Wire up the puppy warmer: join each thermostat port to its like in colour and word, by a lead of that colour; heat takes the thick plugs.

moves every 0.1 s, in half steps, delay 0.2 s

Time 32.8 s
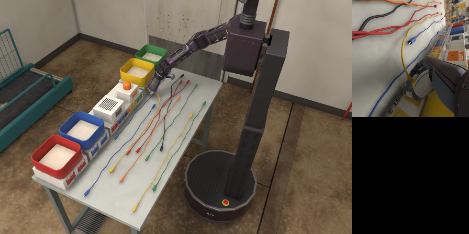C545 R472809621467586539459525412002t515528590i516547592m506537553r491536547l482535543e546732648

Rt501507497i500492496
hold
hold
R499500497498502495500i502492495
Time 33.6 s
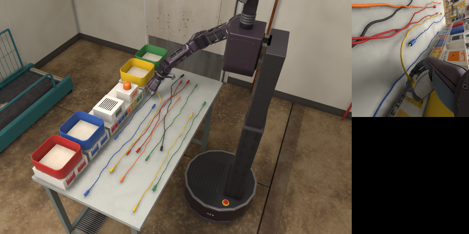C545 R472810620471588538458524412003t514527590i516548592m506537553r491536547l482535543e545731647

R495498502
R493498501
R494498500
R494498500
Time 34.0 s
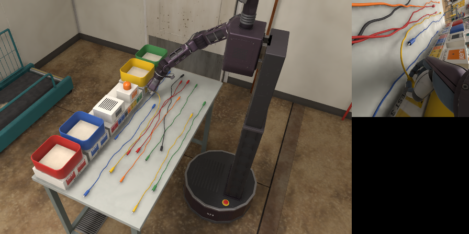C545 R471810621472588537458524412003t514527590i516547592m506537553r491536547l482535543e544731646

R496498500t502510496i501491495
Rt501512495i501490494
Rt501513494i501488493
Rt501515493i502487492
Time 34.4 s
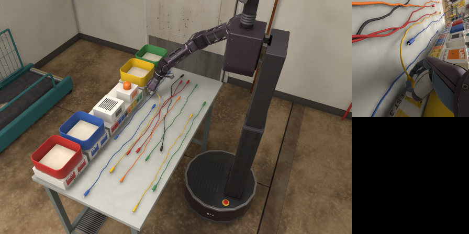C545 R471810621472588538458524412003t515527590i516548592m506537553r491536547l482535543e544731646

R503500499t502517491i503485489
R509498493
R515500491
Rt501512494i502488493
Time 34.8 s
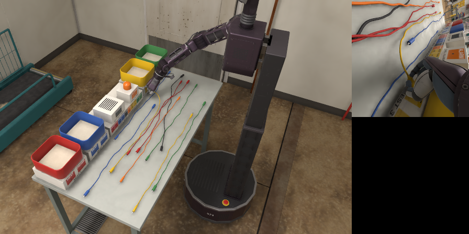C545 R471810620472588538458524412003t515528590i515547592m506537553r491536547l482535543e544731647

Rt501507497i502493496
R502498496
Ri500492496
R501498498
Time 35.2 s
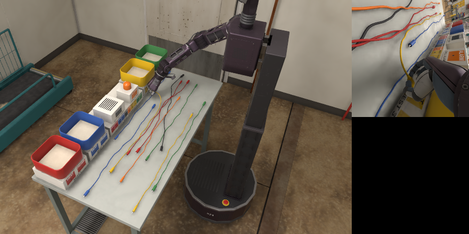C545 R473810620472588538458524412003t515527590i517548592m506537553r491536547l482535543e545731647

R499496502504498506500
R498496504507496509500
R498496504505496509500
hold
